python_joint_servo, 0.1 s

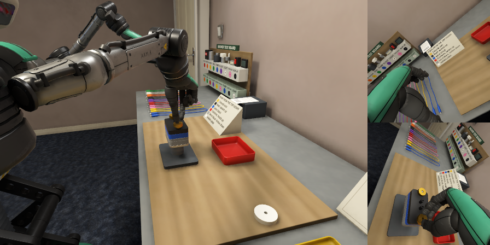R joints 112 35 -88 91 104 -61 -12, 564 -15 962, 1 -1 -100, 40 92 -1, 7, tips 15 36 125, 23 58 125, 6 58 125, -10 40 66, -21 39 60. L joints 98 78 -50 116 82 -91 35, 489 325 1068, 0 0 -100, -100 0 0, 96, tips 15 12 123, 21 -106 124, 4 -106 125, -12 -107 122, -28 -104 102. Torso joints 167. Camera 472 -537 1165, 19 90 -39, 98 -22 -3
right.servo_j([1.954, 0.617, -1.543, 1.580, 1.815, -1.058, -0.213])
right.gripper.move(0.007)
right.move_thumb(0.015, 0.036, 0.125)
right.move_index(0.023, 0.058, 0.125)
right.move_middle(0.006, 0.058, 0.125)
right.move_ring(-0.010, 0.040, 0.066)
right.move_little(-0.021, 0.039, 0.060)
left.servo_j([1.702, 1.365, -0.878, 2.020, 1.430, -1.597, 0.603])
left.gripper.move(0.096)
left.move_thumb(0.015, 0.012, 0.123)
left.move_index(0.021, -0.106, 0.124)
left.move_middle(0.004, -0.106, 0.125)
left.move_ring(-0.012, -0.107, 0.122)
left.move_little(-0.028, -0.104, 0.102)
torso.move(0.167)

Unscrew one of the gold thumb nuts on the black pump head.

right.servo_j([2.062, 0.633, -1.658, 1.735, 1.521, -1.008, 0.448])
right.move_thumb(0.014, 0.036, 0.125)
right.move_index(0.024, 0.058, 0.126)
right.move_middle(0.006, 0.059, 0.126)
left.servo_j([1.700, 1.365, -0.880, 2.020, 1.429, -1.595, 0.603])
